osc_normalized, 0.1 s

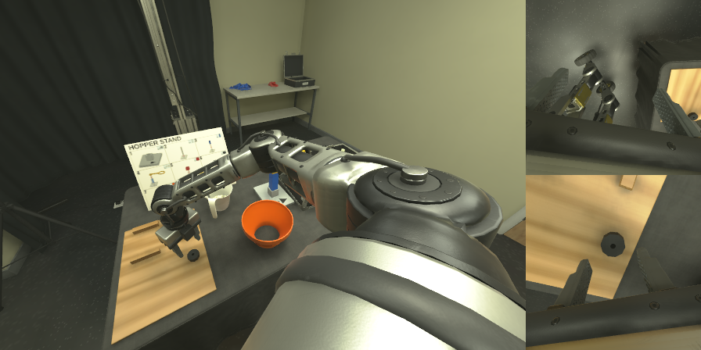R 475 -172 86, 0 0 -100, 9 -100 0, 59. L 303 274 306, 0 0 -100, 75 -66 0, 110. Base. Camera 92 -69 615, 48 -63 -61, -80 -61 0

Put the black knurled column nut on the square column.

[-0.001, 0.000, -0.065, 0.000, 0.000, 0.000, -0.08, 0.000, 0.000, 0.000, 0.000, 0.000, 0.000, -1.00, 0.000, 0.000, 0.000]
